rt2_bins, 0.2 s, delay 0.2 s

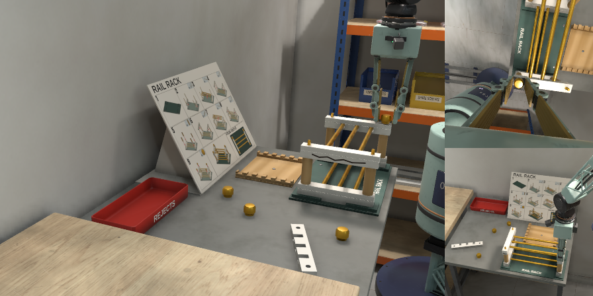R 395 -139 970, 0 0 -100, 36 -93 0, 36. Base. Camera 1700 452 1316, -69 -65 -32, -69 72 3

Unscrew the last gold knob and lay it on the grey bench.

0 128 128 128 128 128 128 233 128 128 128
